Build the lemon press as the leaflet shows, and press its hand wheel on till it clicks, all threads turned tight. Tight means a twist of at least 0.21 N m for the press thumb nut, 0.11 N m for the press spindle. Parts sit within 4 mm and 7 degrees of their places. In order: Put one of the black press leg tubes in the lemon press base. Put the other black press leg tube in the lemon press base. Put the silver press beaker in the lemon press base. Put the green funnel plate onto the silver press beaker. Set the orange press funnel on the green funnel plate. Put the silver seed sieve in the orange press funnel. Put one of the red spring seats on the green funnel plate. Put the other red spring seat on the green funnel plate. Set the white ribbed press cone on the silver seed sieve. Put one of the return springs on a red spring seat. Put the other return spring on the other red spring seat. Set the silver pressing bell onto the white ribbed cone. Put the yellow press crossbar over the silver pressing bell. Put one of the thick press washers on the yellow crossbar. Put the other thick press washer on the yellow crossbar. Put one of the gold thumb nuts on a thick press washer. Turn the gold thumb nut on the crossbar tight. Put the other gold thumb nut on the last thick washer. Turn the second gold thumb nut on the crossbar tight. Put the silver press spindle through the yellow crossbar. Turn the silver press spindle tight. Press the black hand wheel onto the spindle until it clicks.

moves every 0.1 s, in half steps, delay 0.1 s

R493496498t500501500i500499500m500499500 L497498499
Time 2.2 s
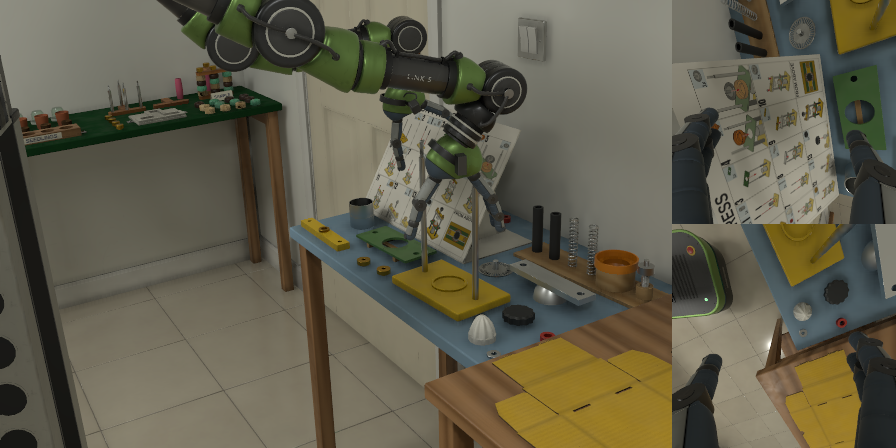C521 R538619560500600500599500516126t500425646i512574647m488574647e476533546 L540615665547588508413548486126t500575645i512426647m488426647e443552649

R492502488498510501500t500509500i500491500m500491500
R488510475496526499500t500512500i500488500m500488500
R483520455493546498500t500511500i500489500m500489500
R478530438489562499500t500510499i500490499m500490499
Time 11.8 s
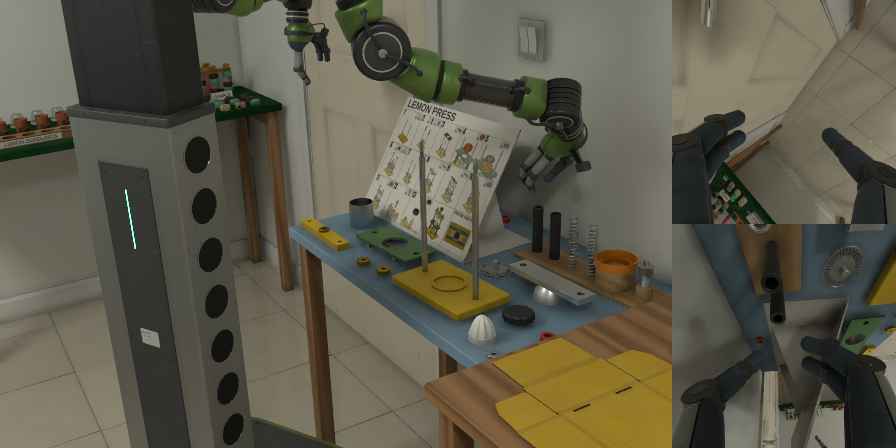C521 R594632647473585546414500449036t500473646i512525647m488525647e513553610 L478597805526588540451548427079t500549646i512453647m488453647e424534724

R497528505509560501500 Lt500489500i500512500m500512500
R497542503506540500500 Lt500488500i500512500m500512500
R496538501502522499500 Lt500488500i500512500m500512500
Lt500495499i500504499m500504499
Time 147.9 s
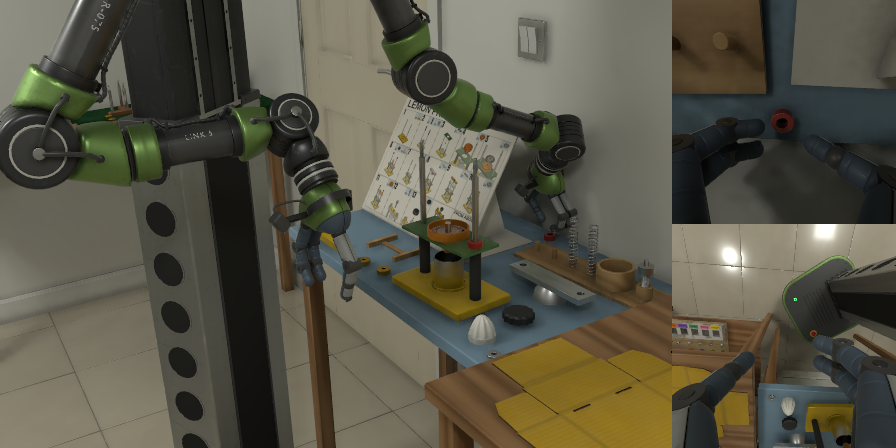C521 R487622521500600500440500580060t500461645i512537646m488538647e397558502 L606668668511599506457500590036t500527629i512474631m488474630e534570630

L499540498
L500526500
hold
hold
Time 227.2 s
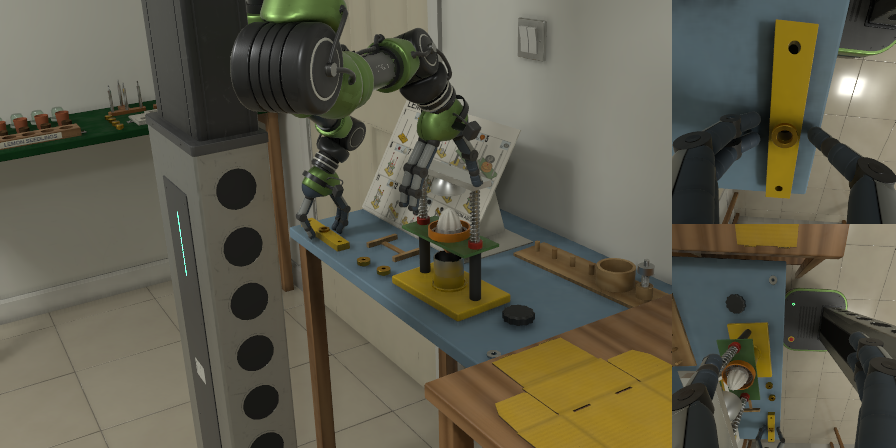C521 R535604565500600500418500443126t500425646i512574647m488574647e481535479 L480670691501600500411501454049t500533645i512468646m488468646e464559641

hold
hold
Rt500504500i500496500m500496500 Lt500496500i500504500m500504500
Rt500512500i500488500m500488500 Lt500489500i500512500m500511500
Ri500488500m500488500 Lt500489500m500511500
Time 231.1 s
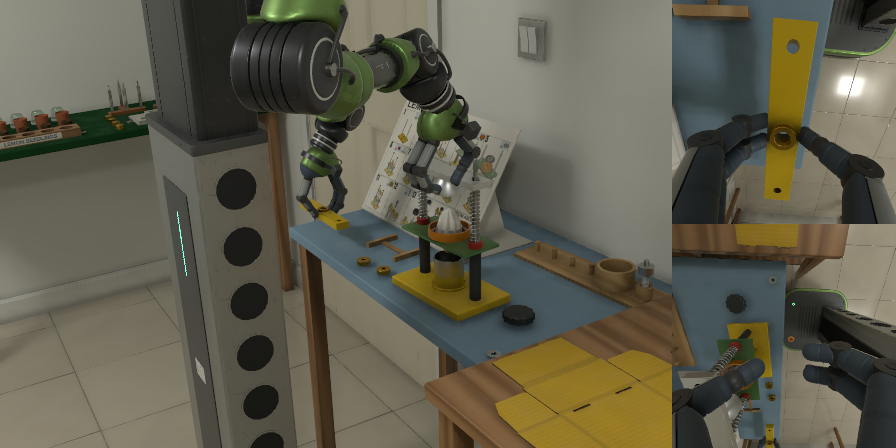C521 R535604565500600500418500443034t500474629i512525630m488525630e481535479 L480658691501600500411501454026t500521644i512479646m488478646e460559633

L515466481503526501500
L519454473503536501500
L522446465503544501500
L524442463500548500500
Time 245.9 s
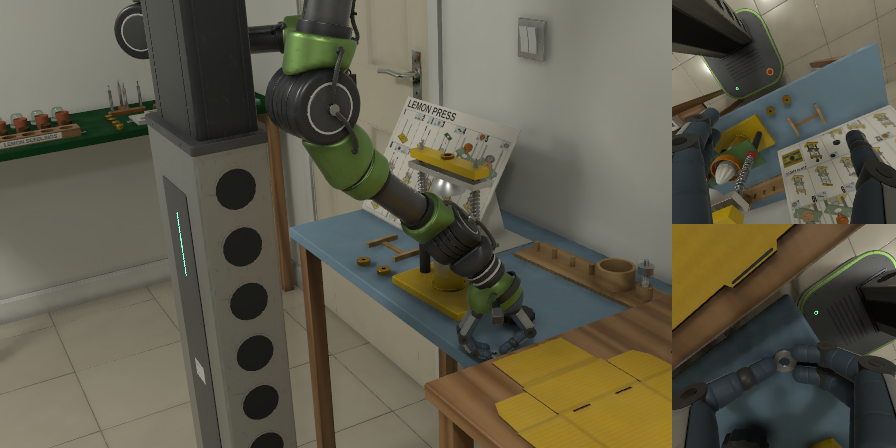C521 R553674549501600500400501504013t500485630i512515631m488514631e486555520 L493604646500600500506500600126t500575645i512427647m488426646e407542641

R500502500t500503498i500498498m500498498
hold
Rt500504499i500497499m500497499
Rt500503499i500497499
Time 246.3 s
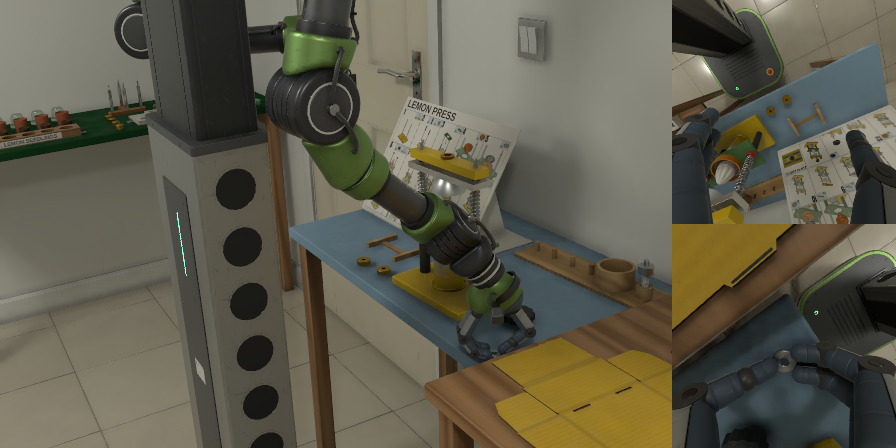C521 R553674549501600499400501504011t500486628i512514631m488514630e486555520 L493604646500600500506500600126t500575645i512427647m488426646e407542641

hold
hold
R500492500
R500484500
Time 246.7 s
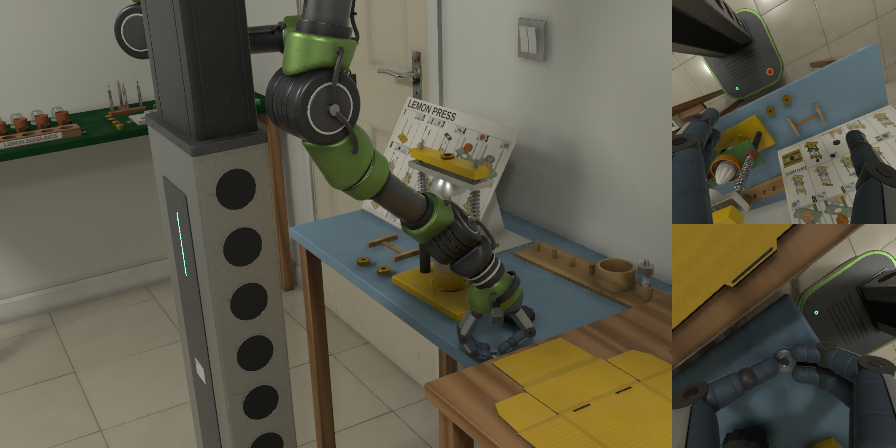C521 R553674549501600499400501504011t500487628i512514631m488514631e486555520 L493604646500600500506500600126t500575645i512427647m488426646e407542641

R500466500
R500450500
R500442500
R497442499
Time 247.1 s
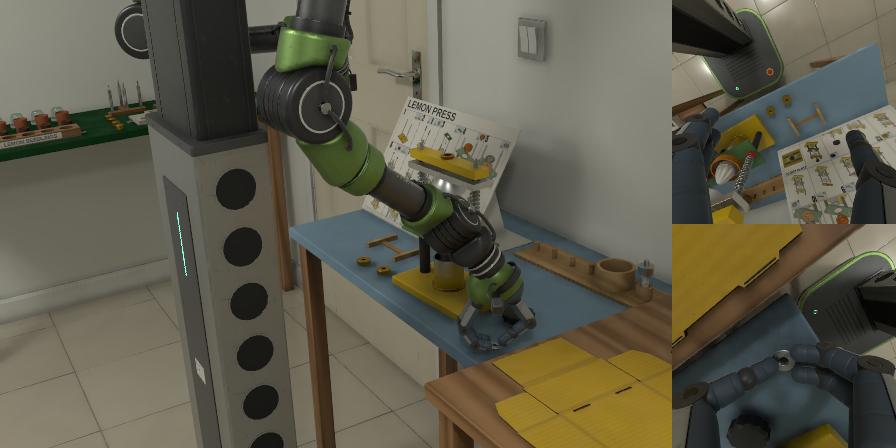C521 R553669549501600499400501504011t500486629i512514631m488514631e483554518 L493604646500600500506500600126t500575645i512427647m488426646e407543641

R500458500
hold
hold
hold
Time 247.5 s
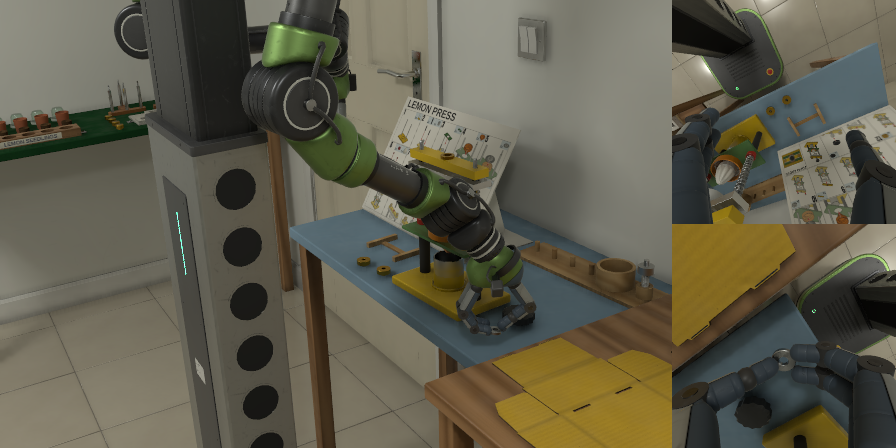C521 R553663549501600499400501504011t500486629i512514631m488514631e479552516 L492604646500600500506500600126t500575645i512427647m488426646e407543641

hold
R499494503 Lt500495500i500504500m500505500
R498484507 Lt500488500i500512500m500512500
R499468515 Lt500488500m500512500
R497452522 Lt500488500i500511500m500511500
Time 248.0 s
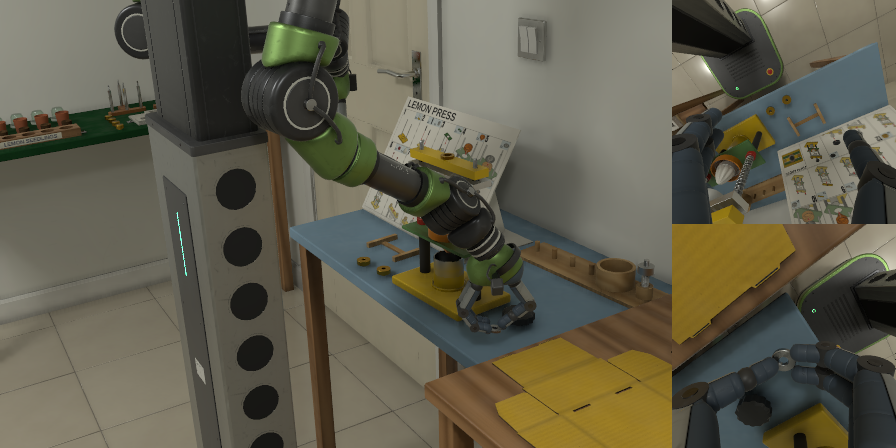C521 R553662549501600499400501504011t500486629i512514631m488514631e478552515 L493604646500600500506500600121t500570646i512432647m488432647e407543641

R497428535 Lt500489500i500510500m500511500
R495406544 Lt500488500i500511500m500511500
R493388551 Lt500489500i500511500m500511500
R493380555501500502500 Lt500489497i500511499m500511498
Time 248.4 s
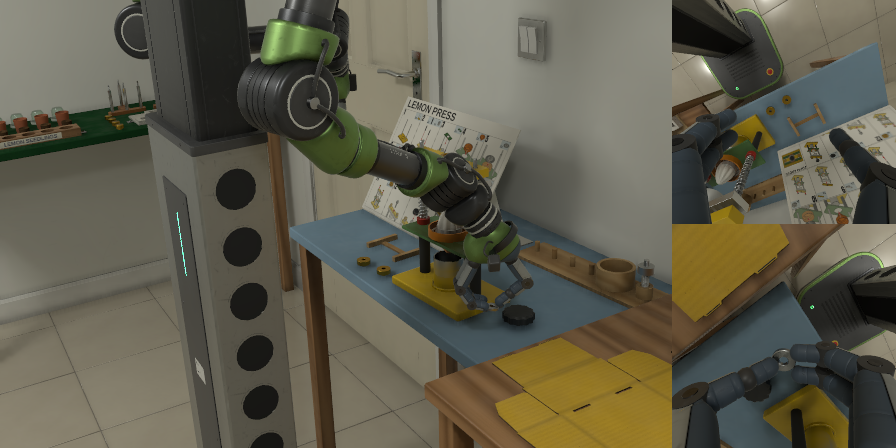C521 R552652554501600499400501504011t500486629i512514631m488514631e478550508 L493604646500600500506500600092t500555646i512445647m488446647e407543641

R491376557 Lt500488493i500511495m500512494
R492374559 Lt500487487i500511490m500512489
R491372557 Lt500487487i500513485m500513486
R493372557501500502500 Lt500489490i500511488m500511489
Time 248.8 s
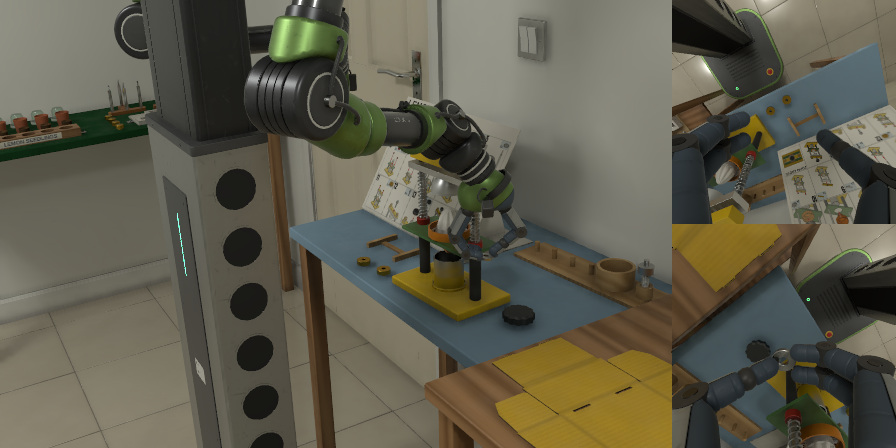C521 R551632563501600500400501504011t500486629i512514631m488514631e483548500 L493604646500600500506500600062t500540639i512460642m488461641e407543641

R493374557 Lt500491495i500511493m500510494
R494376561 Lt500499499i500500501m500500499
R499380570 Lt500488495i500509497m500509497
R502388579 Lt500496498i500503498m500503499
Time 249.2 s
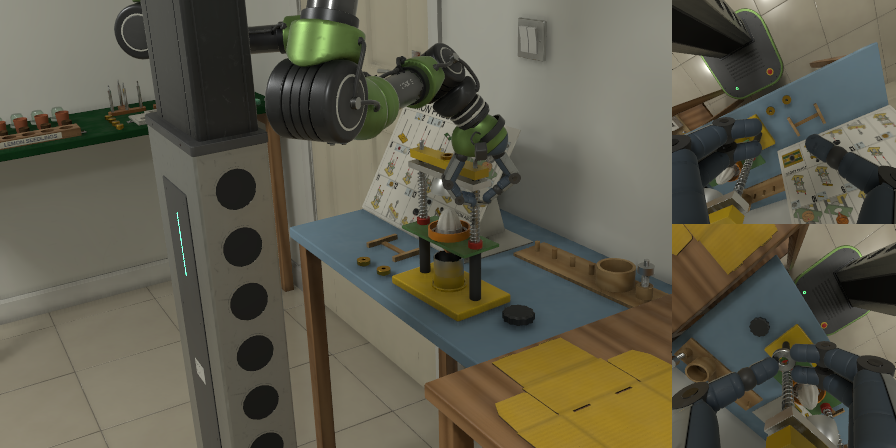C521 R550614571500600500400500504011t500486629i512514631m488514631e489550499 L493604646500600500506500600040t500528630i512472631m488472631e407543641

R510398589 Lt500489495i500510495m500509497
R513414591 Lt500504502i500499500m500499501
R512448576500502500500 Li500498501
R507480554 Lt500506503
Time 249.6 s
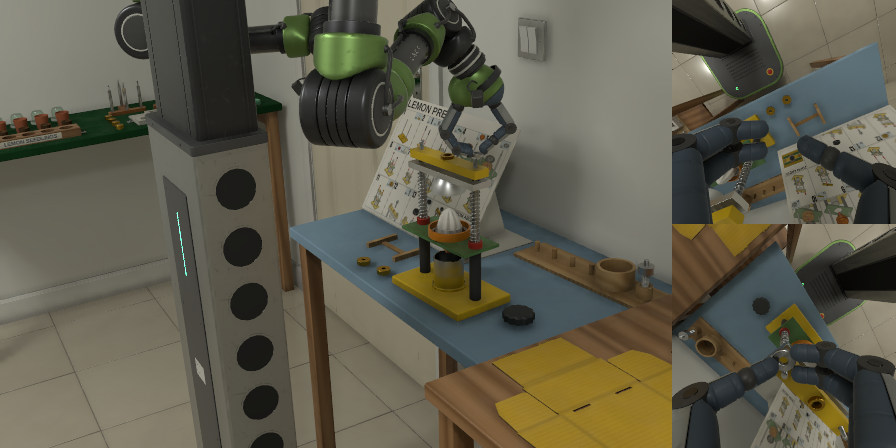C521 R551595585500600500400500504011t500486629i512514631m488514631e498555509 L493604646500600500506500600025t500520626i512478629m488478629e407543641

R504502530
hold
hold
hold
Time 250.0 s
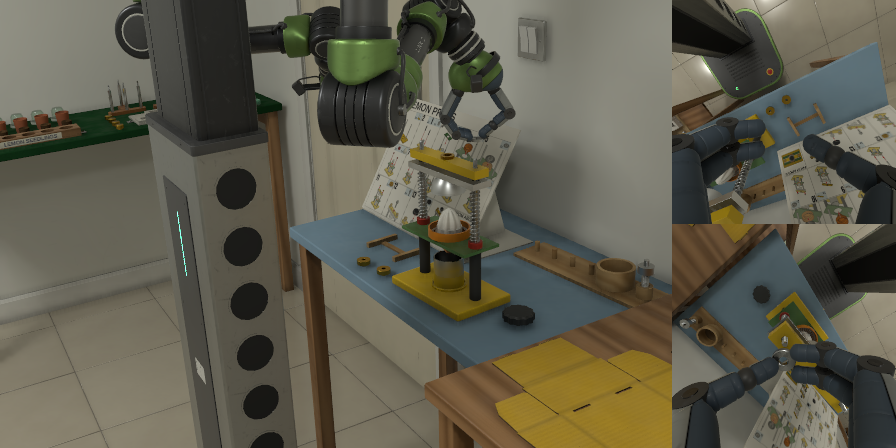C521 R552593593500600500400500505011t500486629i512514631m488514631e502557516 L493605646500600500506500600034t500526629i512475630m488475630e407543641

hold
R499504498501500497500
R497510497503500495500
R497520497
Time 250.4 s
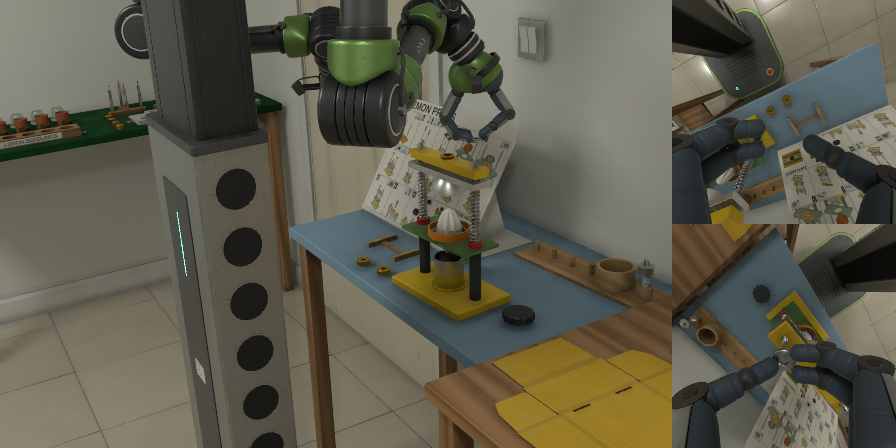C521 R552593593500600500400500505011t500486629i512514631m488514631e502557516 L493604646500600500506500600034t500526629i512475630m488475630e407543641

R497528497
R499534498501500497500
R499534498
R500526500
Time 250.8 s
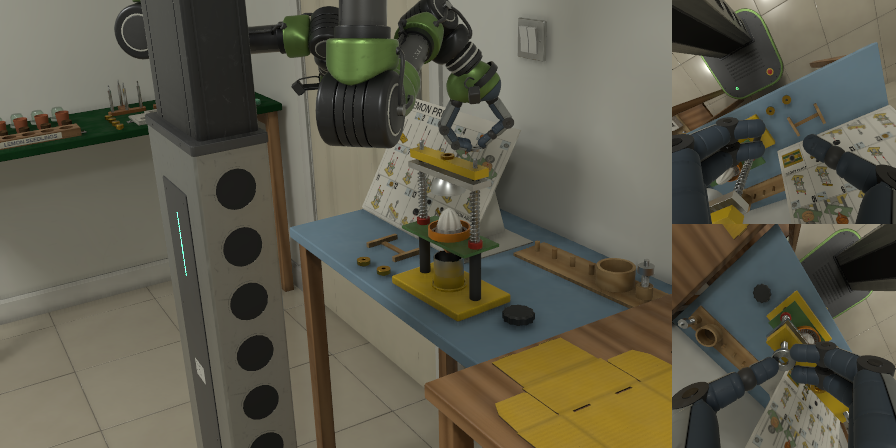C521 R552597592503600501400503505011t500486629i512514631m488514631e502557514 L493604646500600500506500600034t500526629i512475630m488475630e407543641

hold
hold
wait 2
R499502498
R499506498
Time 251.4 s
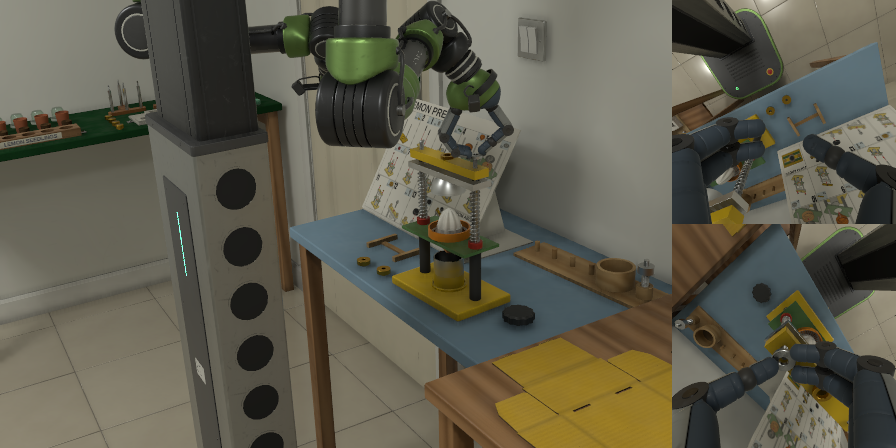C521 R552600592503600501400503505011t500486629i512514631m488514631e502556513 L493604646500600500506500600034t500526629i512475630m488475630e407543641

R499510498
R500514500
R500514500
R500514500
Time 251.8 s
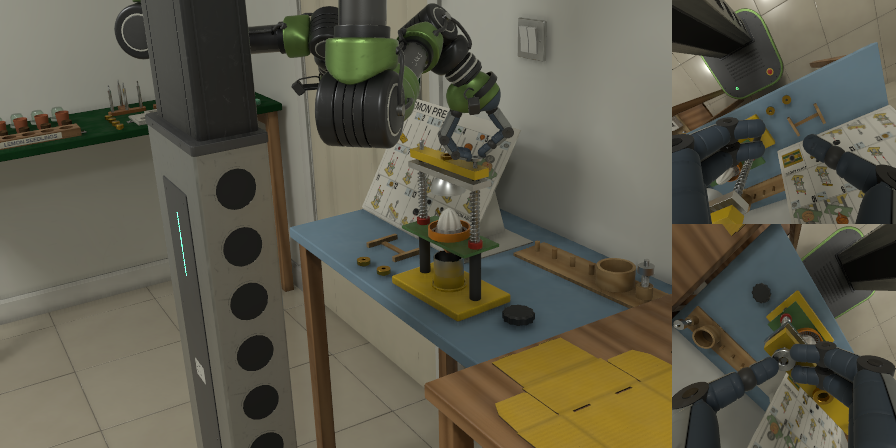C521 R552601592503600501400503505011t500486629i512514631m488514631e502556513 L493604646500600500506500600034t500526629i512475630m488475630e407543641

R500514500
R499514498
R499512498
hold
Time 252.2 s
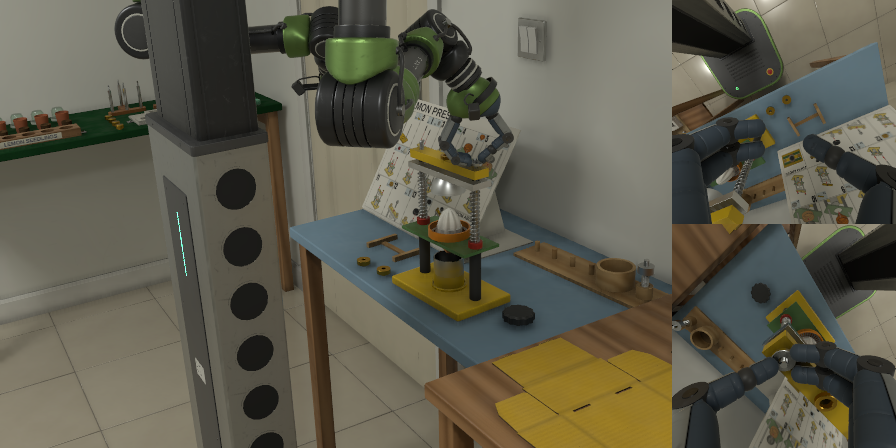C521 R552604592503600501400503505011t500486629i512514631m488514631e502556513 L493604646500600500506500600034t500526629i512475630m488475630e407543641

hold
hold
Lt500503504i500507503m500506503
Lt500504509i500510504m500510504
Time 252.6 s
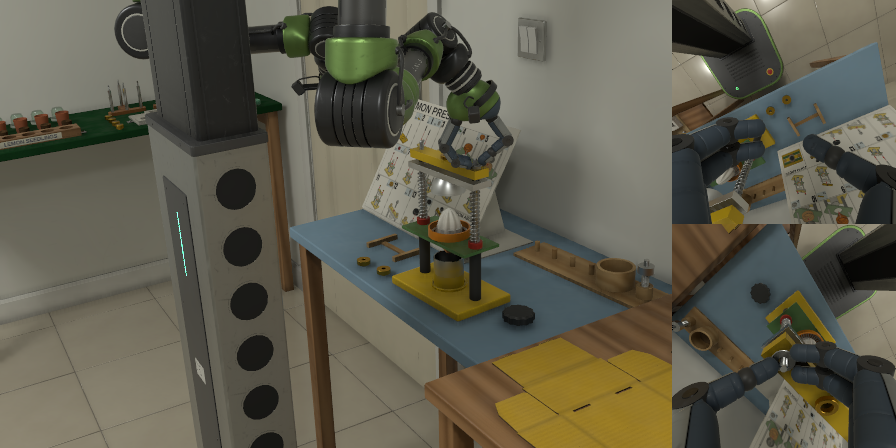C521 R552605592503600501400503505011t500486629i512514631m488514631e502556512 L493604646500600500506500600034t500526629i512475630m488475631e407542641

Lt500501509i500510504m500510504
Lt500503508i500510503m500510503
Lt500507507i500511503m500511503
Lt500511506i500511502m500511502
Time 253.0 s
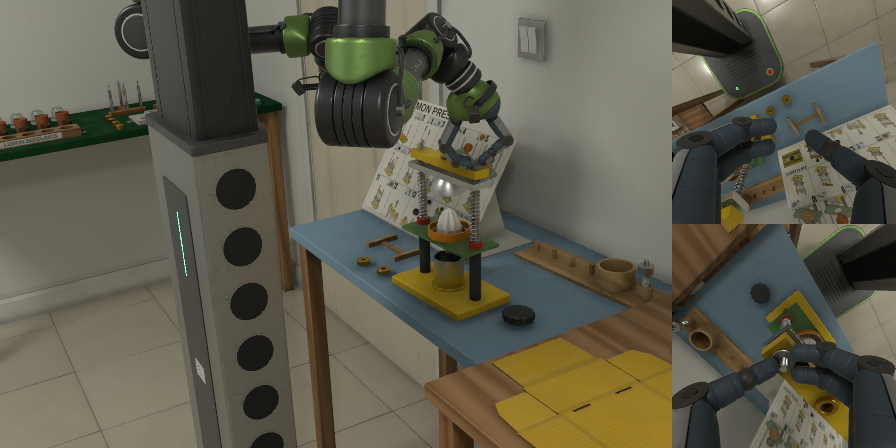C521 R552605592503600501400503505011t500486629i512514631m488514631e502556512 L493604646500600500506500600027t500530640i512486635m488486636e407543641

Lt500513506i500511502m500511502
Lt500513504i500511501m500511500
Lt500514503i500510500m500510500
Lt500514502
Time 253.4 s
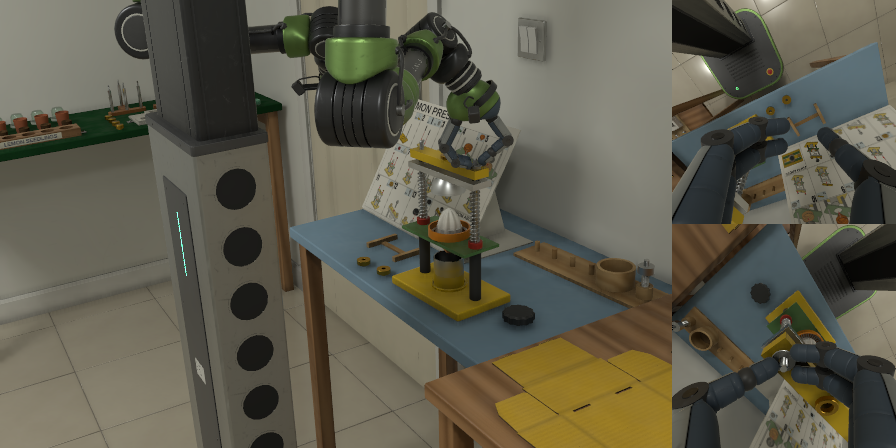C521 R552605592503600501400503505011t500486629i512514631m488514631e502556512 L493604646500600500506500600030t500546647i512499638m488499638e407543641

Lt500514501
Lt500514500
Lt500514499
Lt500514498
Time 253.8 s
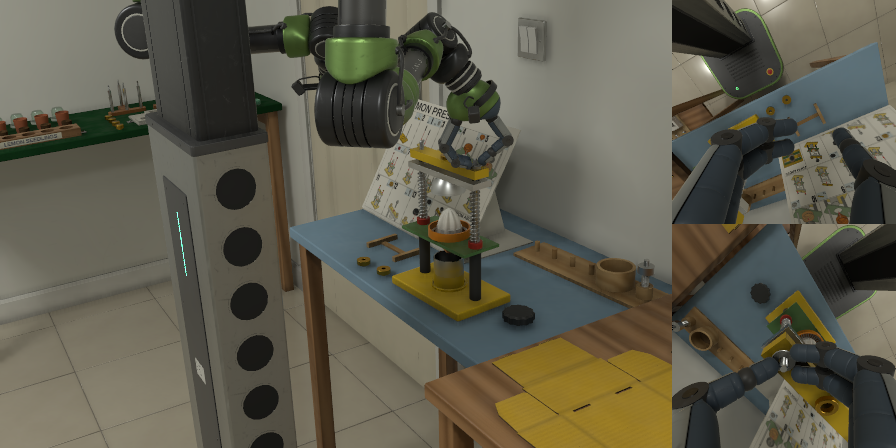C521 R552605592503600501400503505011t500486629i512514631m488514631e502556512 L493604646500600500506500600043t500563648i512504637m488504638e407543641

Rt500502499i500499499m500499499 L502502514496494501500
Rt500500499i500499500m500499500 L509504541493486504500t500505498
R500494500t500498500i500502500m500502500 L515506571487478506500
R499482498t500497500i500503500m500503500 L522508594486472509500
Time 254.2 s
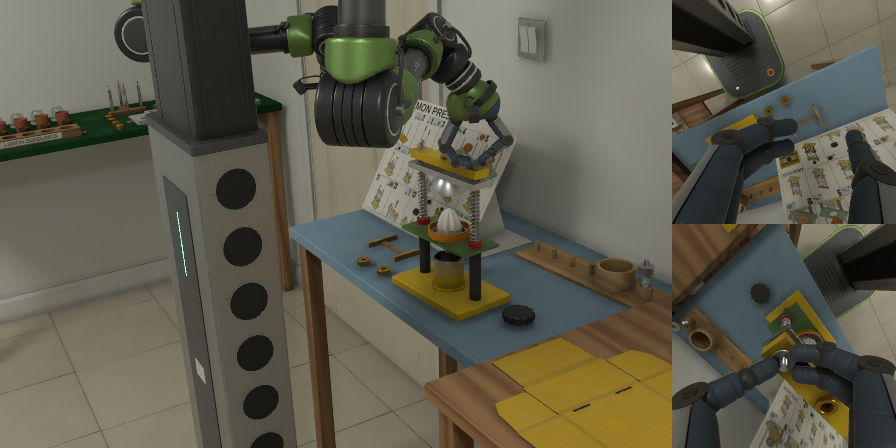C521 R552605592503600501400503505011t500486629i512514631m488514631e502556512 L493605648499600499504501600054t500575646i512504637m488504638e407543636

R499470496t500495501i500506500m500506500 L522508608484470509500
R486464482500498500500t500490501i500509500m500509500 L519510624482466510500
R471466463499496503500m500508500 L510510634479462507500
R448484437499494503500 L486512639480462496500
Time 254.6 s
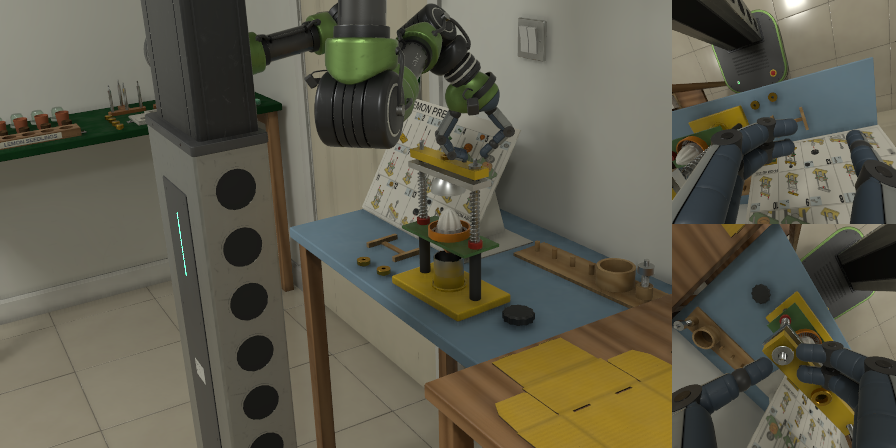C521 R551600591503600501400503505025t500479629i512521631m488520631e501556512 L497607666495599487485512598054t500575645i512504637m488504638e424550616

R431502415499494503500 L463514632483462487500
R417518401499492503500 L448512607490468482500
R413522394499492503500 L449510577496476482500
R414524396499492503500 L464506543500486487500
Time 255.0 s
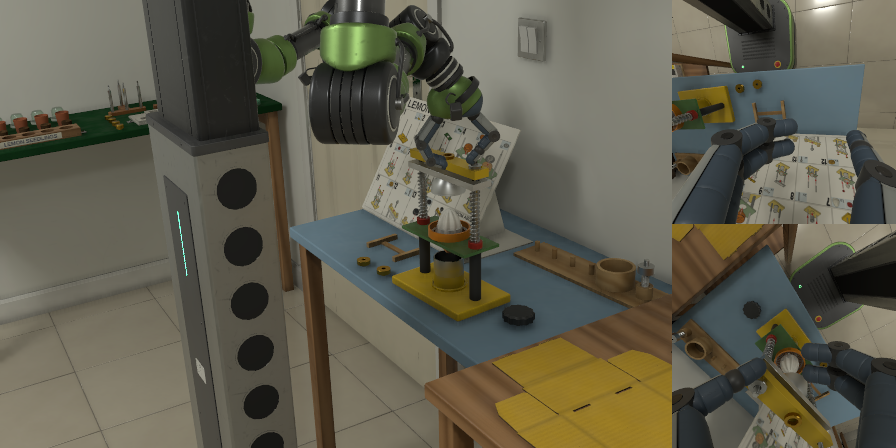C521 R542600580502600501400502501032t500475630i512524631m488524631e500551497 L494609685503597477469523592054t500575645i512504637m488504638e444556613

R419522400499494503500
R436518418499496503500
R455514439499496503500
R474508466
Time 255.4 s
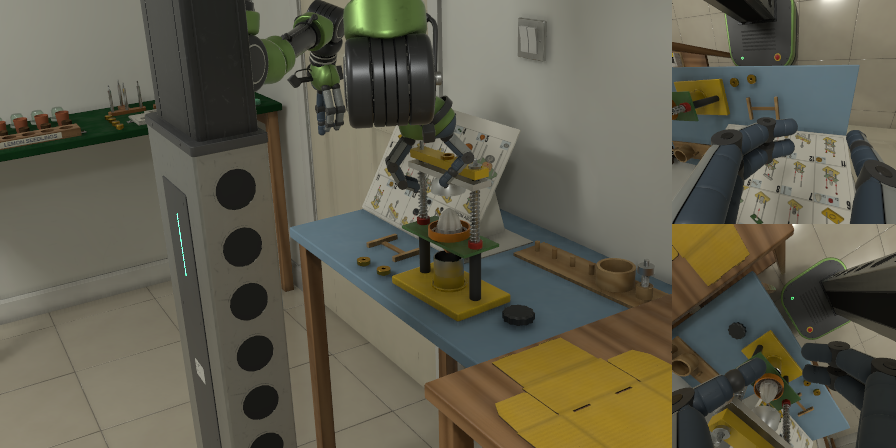C521 R528604563501600500400501497032t500475630i512524631m488524631e509540478 L489609690510597477464525590054t500575645i512504637m488504638e448556612

R486504483
hold
hold
hold
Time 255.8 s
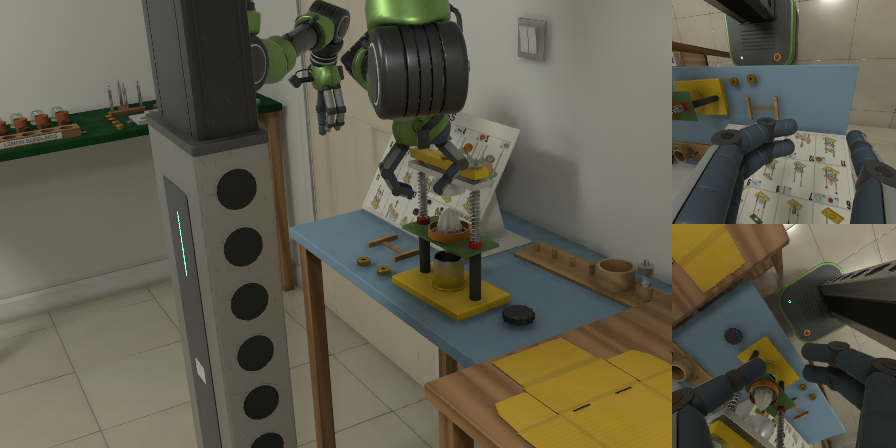C521 R526605560500600500400500497032t500475630i512524631m488524631e516537474 L489609690509597477464524590054t500575645i512504637m488504638e448556612

hold
B500500498
B499502492
B497504484
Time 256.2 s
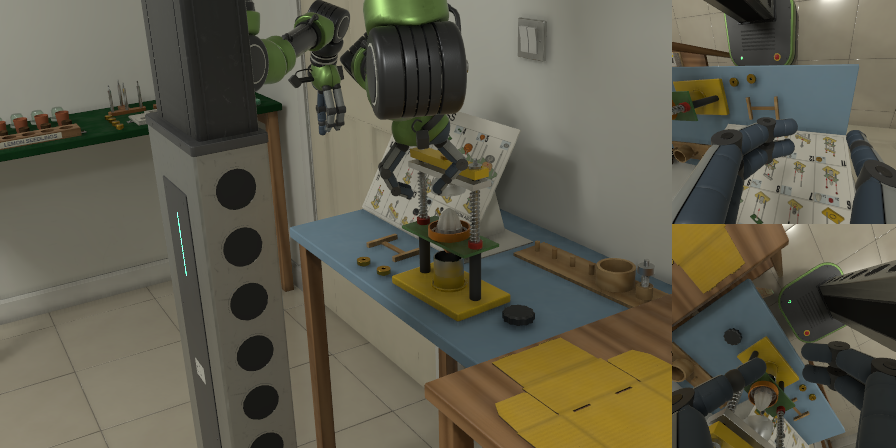C521 R526605559500600500400500497032t500475630i512524631m488524631e516537474 L490609690509597477465524590054t500575645i512504637m488504638e448556612

B495505475
B494507466
B493509457
B492511450
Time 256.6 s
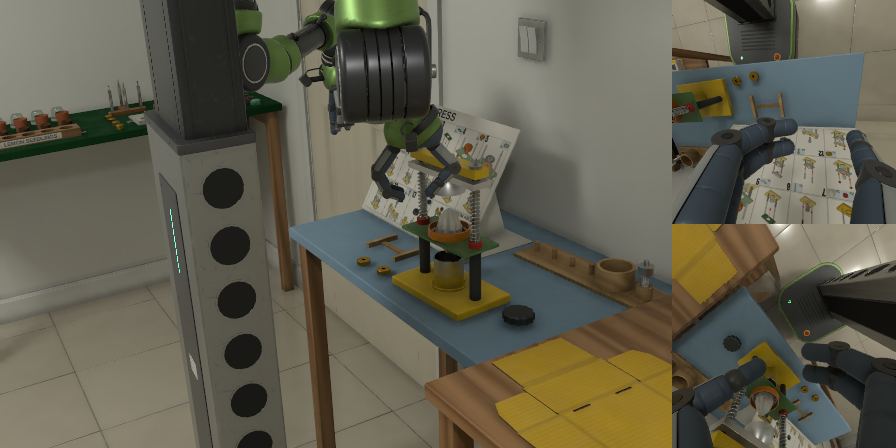C521 R521605556500600500400500505032t500475630i512524631m488524631e507537472 L496609689507597477472524593054t500575645i512504637m488504638e448556614

B491512443
B490513436
B489515430
B488516426
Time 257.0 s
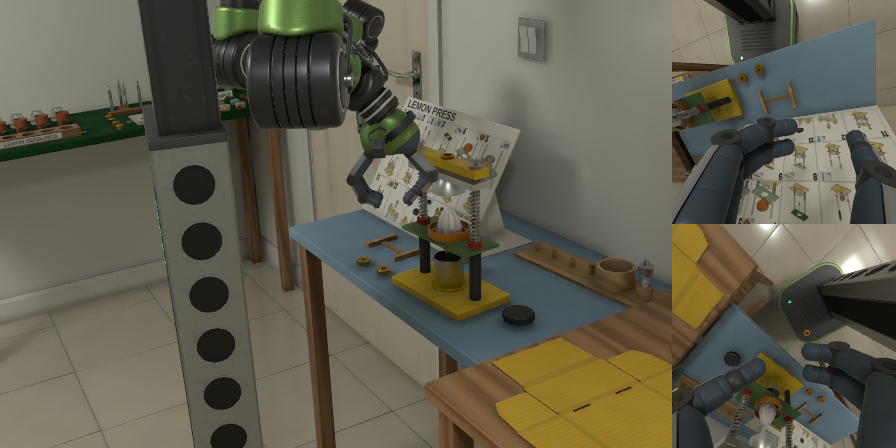C521 R511605550500600500403500522032t500475630i512524631m488524631e484537470 L510609685503597476489524596054t500575645i512504637m488504638e449556620

B487517422
B487517419
B487518417
B487518415
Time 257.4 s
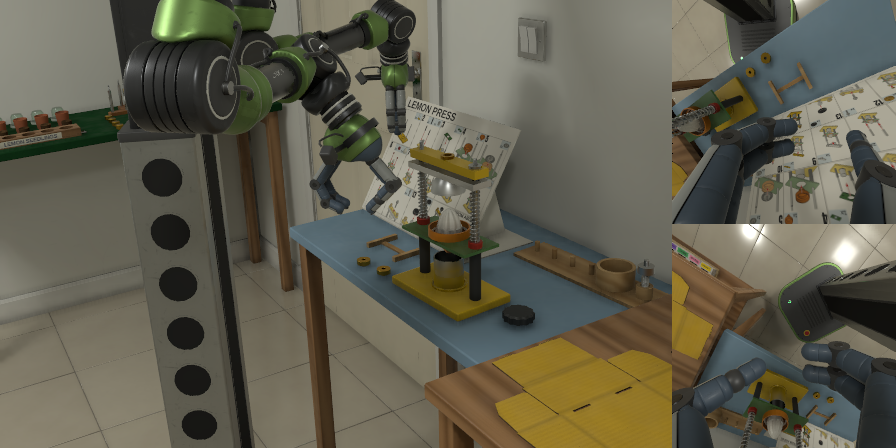C521 R499605545500600500409500541032t500475630i512524631m488524631e452537473 L524609678498597476508524597054t500575645i512504637m488504638e452556627

B486518415
B486518416
B487518418
B488517420
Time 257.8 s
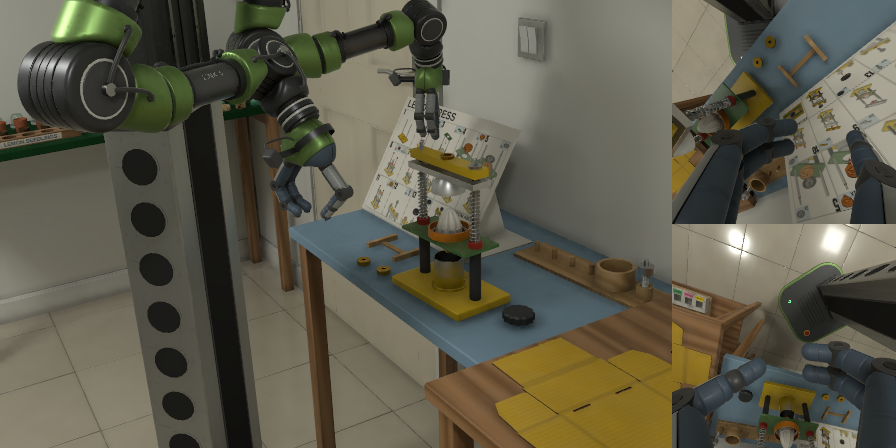C521 R480605543500600500424500565032t500475630i512524631m488524631e419537484 L541609664492597477534524591054t500575645i512504637m488504638e457556634

B488517423
B488516427
B489514433
B490512439
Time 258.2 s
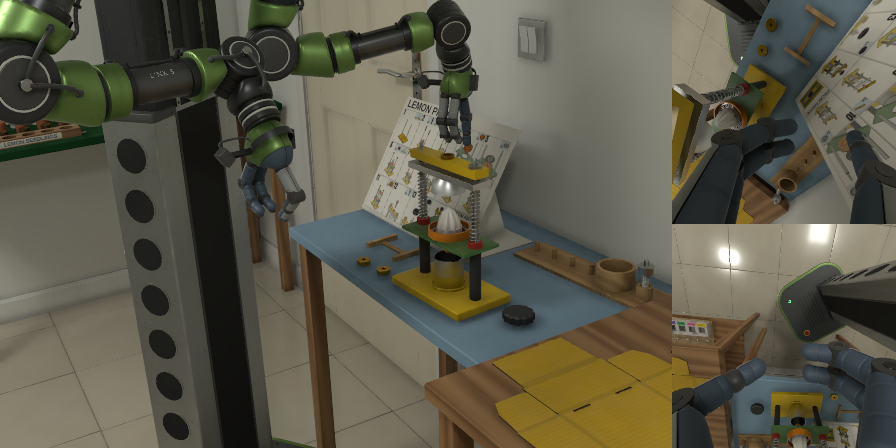C521 R465605545500600500440500580032t500475630i512524631m488524631e393537502 L551609650487597479553524581054t500575645i512504637m488504638e463556639

B491511446
B493510453
B494509461
B495507469
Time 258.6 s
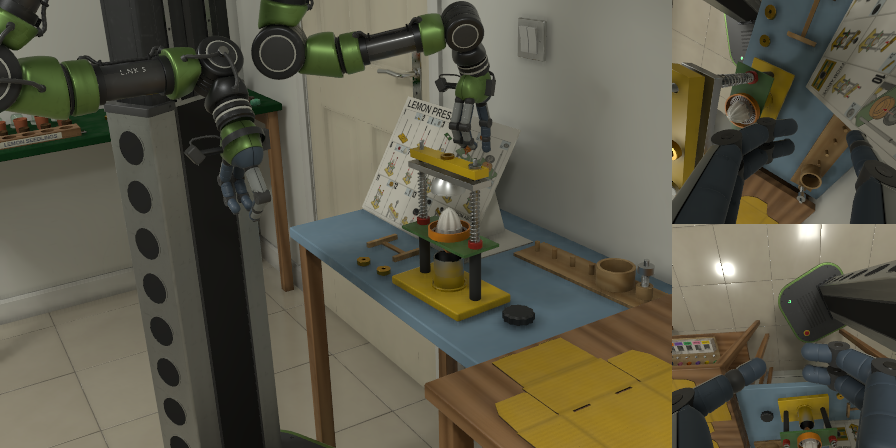C521 R455605549500600500453500588032t500475630i512524631m488524631e376537518 L556609639484597482565524572054t500575645i512504637m488504638e468556641

B496504478
B498502487
hold
hold
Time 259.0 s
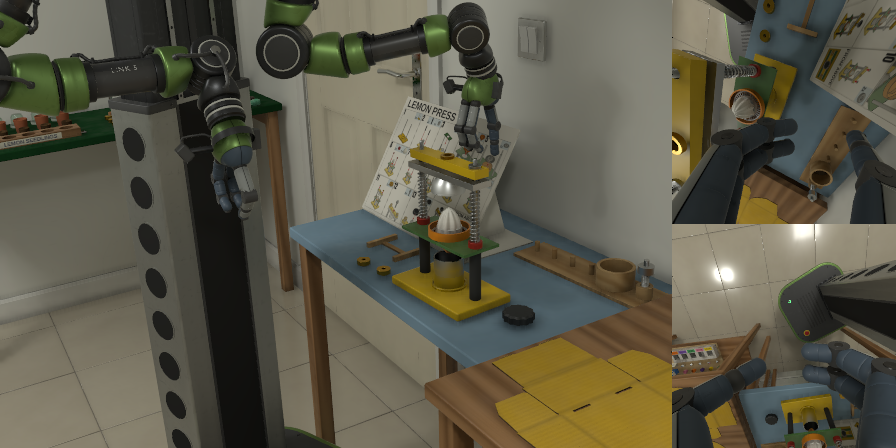C521 R452605550500600500458500591032t500475630i512524631m488524631e370537525 L558609634483597482569525568054t500575645i512504637m488504638e470556642

hold
hold
hold
Rt500499500i500501500m500501500 L521520500501496502500
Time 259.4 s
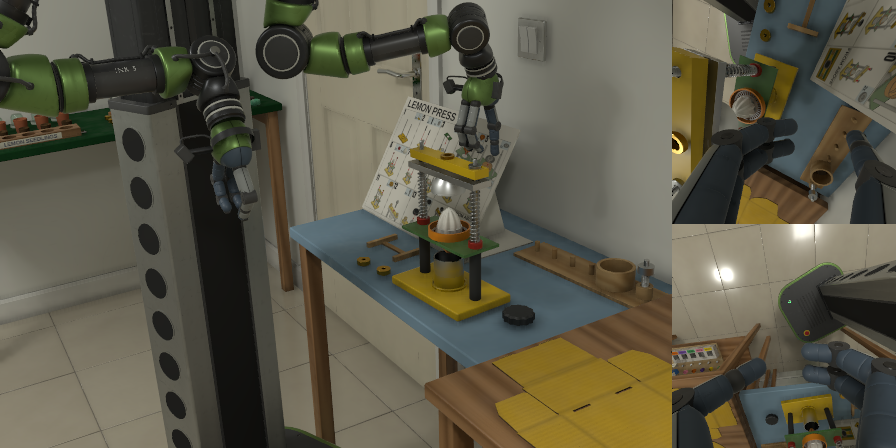C521 R452605550500600500458500591032t500475630i512524631m488524631e370537525 L558609634483597483569524568054t500575645i512504637m488504638e470556642

Rt500495500i500505500m500505500 L545540496502490506500
L566560491501486508500
L577570490501484510500
L585578491501484510500
